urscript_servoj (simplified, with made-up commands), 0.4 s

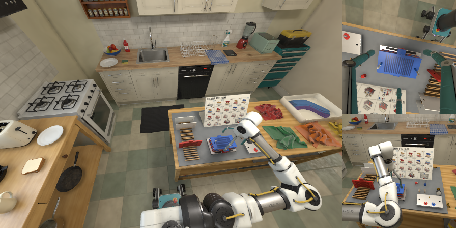R joints 111 92 -90 122 99 -105 -40, 398 -500 173, 1 1 -100, 32 95 1, 160, tips 0 -86 200, 75 43 200, -75 43 200. Torso joints 334. Base. Camera 92 -19 992, 60 -7 -80, -11 -99 -1
servoj([1.9315, 1.6132, -1.5687, 2.1321, 1.7284, -1.8312, -0.7042])
rq_move(21)
set_thumb([0.000, -0.086, 0.200])
set_index([0.075, 0.043, 0.200])
set_middle([-0.075, 0.043, 0.200])
set_torso([0.334])
set_base([0.000, 0.000, 0.0000])

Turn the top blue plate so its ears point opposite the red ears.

servoj([1.8803, 1.5990, -1.5278, 2.1287, 1.7239, -1.8310, -1.6479])
rq_move(22)
set_thumb([0.000, -0.085, 0.200])
set_index([0.075, 0.044, 0.200])
set_base([0.000, 0.000, 0.0004])
